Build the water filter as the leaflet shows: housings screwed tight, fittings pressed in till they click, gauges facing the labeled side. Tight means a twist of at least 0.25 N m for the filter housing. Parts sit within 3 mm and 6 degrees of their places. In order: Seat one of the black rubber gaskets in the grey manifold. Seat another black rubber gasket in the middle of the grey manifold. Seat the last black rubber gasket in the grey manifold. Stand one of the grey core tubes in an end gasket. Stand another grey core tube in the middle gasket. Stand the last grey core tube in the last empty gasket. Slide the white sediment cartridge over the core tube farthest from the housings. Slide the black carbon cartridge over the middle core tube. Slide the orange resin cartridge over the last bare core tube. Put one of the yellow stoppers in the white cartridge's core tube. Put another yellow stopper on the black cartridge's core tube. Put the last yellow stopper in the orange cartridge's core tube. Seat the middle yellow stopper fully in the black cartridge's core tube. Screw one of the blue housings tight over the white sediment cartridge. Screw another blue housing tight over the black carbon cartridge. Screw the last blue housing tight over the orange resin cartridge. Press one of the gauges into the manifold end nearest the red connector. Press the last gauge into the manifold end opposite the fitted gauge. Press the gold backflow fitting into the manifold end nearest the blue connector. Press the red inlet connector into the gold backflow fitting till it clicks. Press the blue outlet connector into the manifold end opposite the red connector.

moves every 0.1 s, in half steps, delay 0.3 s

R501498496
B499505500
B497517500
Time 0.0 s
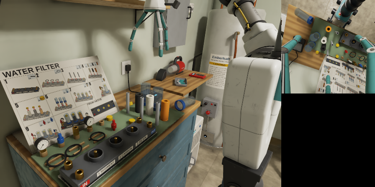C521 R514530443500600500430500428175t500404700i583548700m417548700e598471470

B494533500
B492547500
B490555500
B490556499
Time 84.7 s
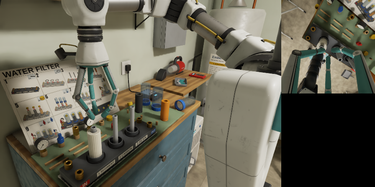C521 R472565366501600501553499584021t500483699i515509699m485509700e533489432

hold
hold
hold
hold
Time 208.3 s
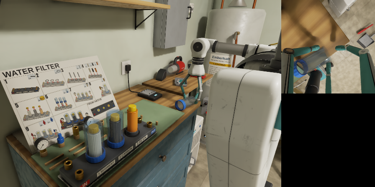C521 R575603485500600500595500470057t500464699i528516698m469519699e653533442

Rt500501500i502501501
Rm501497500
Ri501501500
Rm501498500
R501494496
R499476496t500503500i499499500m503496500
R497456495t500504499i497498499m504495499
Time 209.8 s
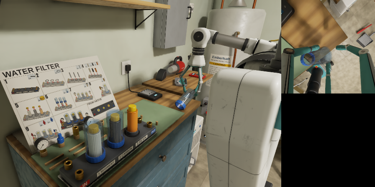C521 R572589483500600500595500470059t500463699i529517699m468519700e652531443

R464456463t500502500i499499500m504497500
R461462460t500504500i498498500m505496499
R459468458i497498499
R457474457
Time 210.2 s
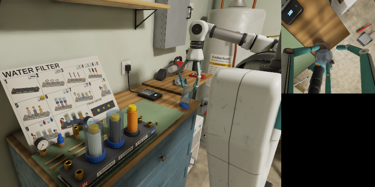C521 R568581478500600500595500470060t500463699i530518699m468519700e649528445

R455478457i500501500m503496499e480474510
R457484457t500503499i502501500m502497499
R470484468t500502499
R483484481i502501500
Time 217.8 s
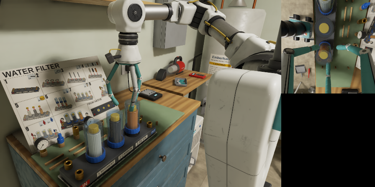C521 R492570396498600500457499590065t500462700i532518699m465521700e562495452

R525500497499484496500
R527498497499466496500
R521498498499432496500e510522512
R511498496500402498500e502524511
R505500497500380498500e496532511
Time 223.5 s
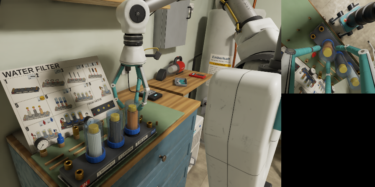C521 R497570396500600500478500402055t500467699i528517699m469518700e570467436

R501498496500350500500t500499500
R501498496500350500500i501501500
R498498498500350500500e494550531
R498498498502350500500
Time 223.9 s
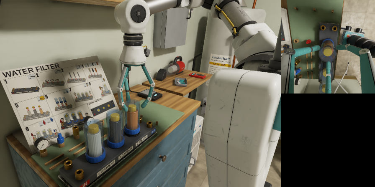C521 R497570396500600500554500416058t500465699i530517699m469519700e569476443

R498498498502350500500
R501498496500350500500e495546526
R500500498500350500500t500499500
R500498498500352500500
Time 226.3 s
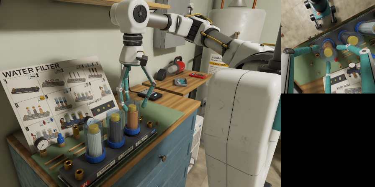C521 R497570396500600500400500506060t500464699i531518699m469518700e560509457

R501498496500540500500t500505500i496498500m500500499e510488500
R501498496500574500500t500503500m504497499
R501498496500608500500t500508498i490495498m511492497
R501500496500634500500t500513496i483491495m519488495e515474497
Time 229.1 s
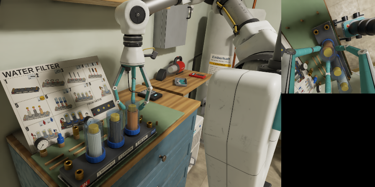C521 R497571396500600500490500401049t500469699i527515699m473515699e569472440

hold
R501498496500502500500
hold
hold
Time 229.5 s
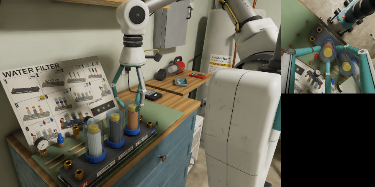C521 R497571396500600500456500410049t500469699i526515699m472515699e570467436

R501498496500496500500t500507499i491496498m510495498
R501498496500492500500t500499500i500500501m501500500
R501498496500480500500i501500500m499500500
R501498496500462498500t500499500i502501500m499501500
R499498496500426498500t500498500m499501500
R499498496500390500500i502501500m499502500e498540534
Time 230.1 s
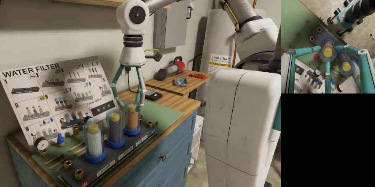C521 R497571396500600500457500410051t500469699i527516699m471515700e570467436

R498498498500366500500t500498500
R500498498500354500500
R500498498500352500500i501501500
R500498498500350500500i501501500e495552536
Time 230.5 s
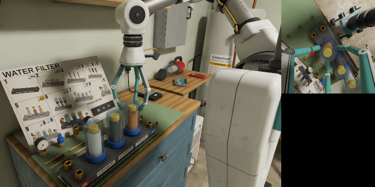C521 R497571396500600500489500401055t500466699i529517699m469516700e569471439

R500498498500350500500i502501500m500501500
R501498496500350500500
R501498496500350500500t500499501e495548528
R498498498500352500500
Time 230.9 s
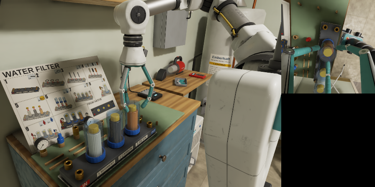C521 R497571396500600500564500423058t500465699i530518699m469517700e568479445

R500498498500352502500
R501498496500350502500e495548524
R501500496500350500500
R501498496500350500500e493540517
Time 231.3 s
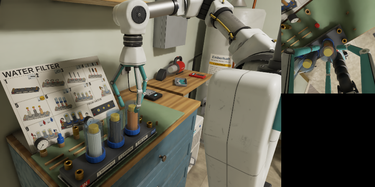C521 R497571396500600500600500495059t500464700i531518699m469518700e567487450

R499498496500350500500
R498498498500350500500
R500498498500350500500e493542515
R498500498500350500500
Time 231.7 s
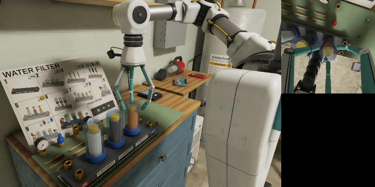C521 R497571396500600499571500570060t500464700i531518699m469518700e565494453

R501498496500350500500e494536511
R501498496500350500500
R501498496500350500500e494532509
R501498496500350500500
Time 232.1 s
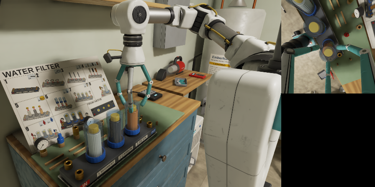C521 R497571396500600499497501600060t500464700i531518699m469518700e563500455

R499498496500350500500
R499500496500358500500e496532509
R499498496500396500500
hold
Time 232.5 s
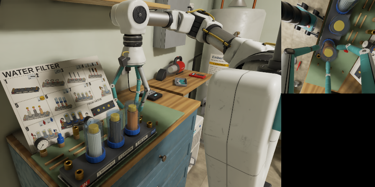C521 R497571396500600500424501565060t500464700i531518699m469518700e561505456

hold
hold
hold
hold
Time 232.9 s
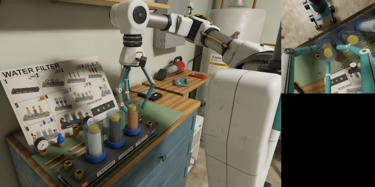C521 R497571396500600500400500507060t500464700i531518699m469518700e560509457

R500498498500502500500t500506500i496498500m505497500
R500498498500508500500
R500498498500520500500t500506500i496498500
R501500496502538500500t500501499i496498500m500500499
R501500496502574500500t500504499i495497499m505496499
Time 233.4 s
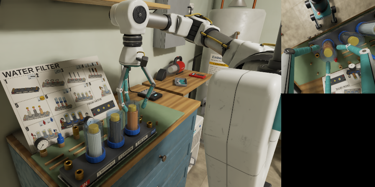C521 R497571396500600500400500505057t500465700i531518699m470518700e560509457

R501500496502608500500t500510497i489494497m512491496e513478498
R500498498500634500500t500515496i482491495m519488495
R500498498500646500500i482491495m518488495
R500498498500650500500t500514497e517468495
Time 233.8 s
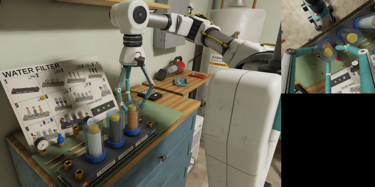C521 R497571396500600500403500523052t500469699i528516699m472517699e560508457

R500498498500650500500i481491495
R500498498500650500500
R500498498500650500500e518468493
R500498498500650500500
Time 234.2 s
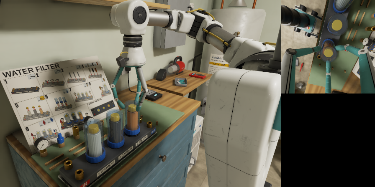C521 R497571396500600500445500583049t500470699i528515699m473516699e562504456

R500498498502650500500e516460489
R503498496500650500500
R503498496500650500500
R503498496500650500500i481493495e515460485
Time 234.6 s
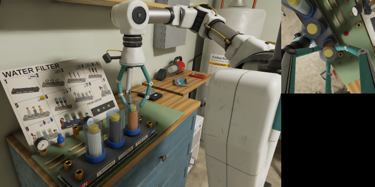C521 R496571396500600499524501597049t500470699i528515699m473516699e564498454

R503498496500650500500
R503498496500650500500
R503498496500650500500e514458480
R503498496500650500500
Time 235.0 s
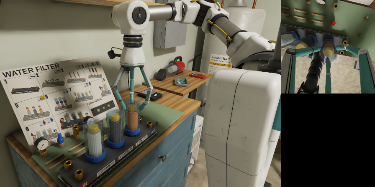C521 R496571396500600499588501548049t500470699i528515699m473516699e565492452

R503498496500650498500
R503498494500650498500e510452471
R501498494500650500500
R501498494500650500500
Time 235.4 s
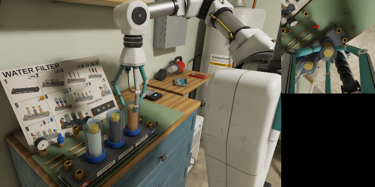C521 R496572396499600500595501468049t500470699i527515699m473515699e567485449

R501498494500650500500e511448463
R501498496500650500500
R501498494500644500500
R501498494500606500500
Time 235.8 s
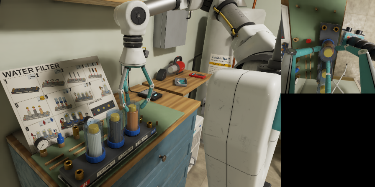C521 R496572396500600500541500409049t500470699i527515699m473515699e569477444

hold
hold
hold
hold
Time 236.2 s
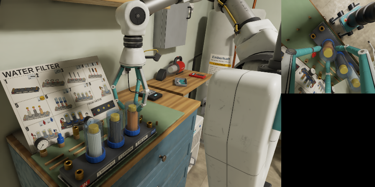C521 R497572396500600500465500406049t500470699i526516699m472515699e570469437

hold
R499498496500496500500t500507499i491496498m510495498
R499498496500492500500t500501500i500500501m500500501
R501498496500478500500t500499500i501501500m499500500
R501498496500460500500t500499500i501501500m499501500
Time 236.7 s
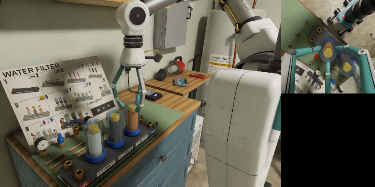C521 R497572396500600500456500410049t500470699i526516699m472515699e570468437

R501498496500426500500t500498499i502501499m499502499
R499498496500392500500t500498500i503501500m499502500
R498498498500366500500t500498500i502501500e495548538
R498498498502354500500
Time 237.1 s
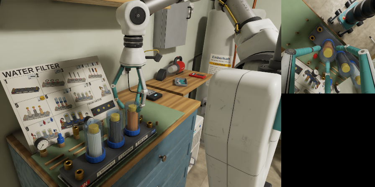C521 R497572396500600500464500407053t500468699i527517699m469515700e570469438

R500498498502350500500
R501498496502350500500t500499500i501500500
R500498498500350500500e494552531
R500498498500350500500
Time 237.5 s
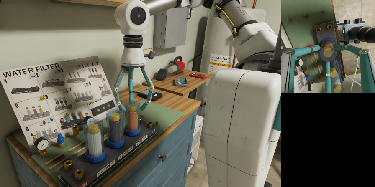C521 R497572396500600500528500404057t500465699i530518699m469517700e569476443

R501498496500350500500m500501499
R501498496500350500500
R500500498500350500500m500501500e495546524
R498500498500350500500i501500500
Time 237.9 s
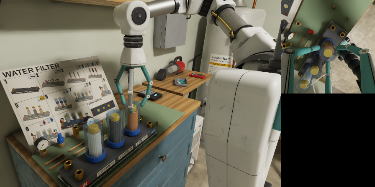C521 R497572396500600500590500456058t500464699i530518699m469517700e567484448

R499498496500350500500
R499498496500350500500e493540517
R499498496500350500500
R501498496500350500500
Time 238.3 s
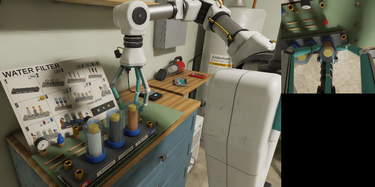C521 R497572396500600499593500536059t500464699i531518699m468518699e566491452

R501498496500350500500
R500498498500350500500e495538513
R500498498500352500500
R500498498500350500500
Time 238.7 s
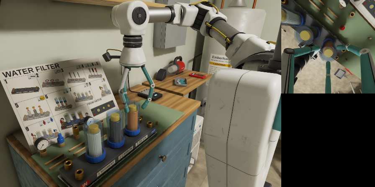C521 R497572396500600499536500593059t500464699i531518699m469518700e564497454

R501498496500350500500e492536509
R499498496500350500500
R499498496500350500500e495528507
R501500496500358500500
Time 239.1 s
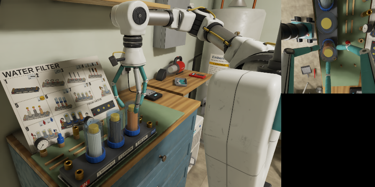C521 R497572396500600500456500590059t500464699i531518699m469518700e562503456

R501498496500396500500
R501500496500440500500
hold
hold
